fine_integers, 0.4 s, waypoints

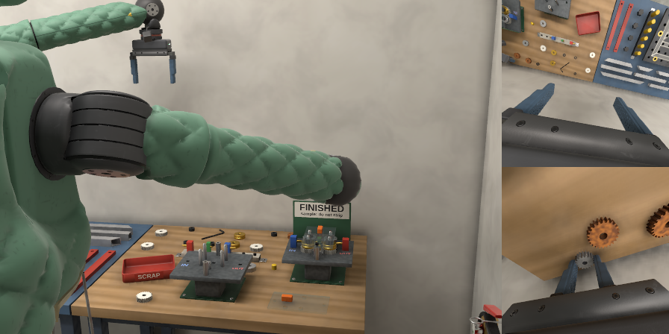R 1013 -561 17, 36 -7 -93, 18 98 0, 31. L 900 -17 540, 0 0 -100, 0 100 0, 110. Base. Camera -766 -657 718, 95 19 -26, 19 -98 -3
101303,-56080,1720,2443,27546,-472,3072,90024,-1663,53956,-1,-31399,-36,11000,0,0,0

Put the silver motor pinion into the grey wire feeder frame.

101277,-56113,2293,2421,27501,-557,0,90033,-1677,53968,-2,-31393,-37,11000,26,-4,-1
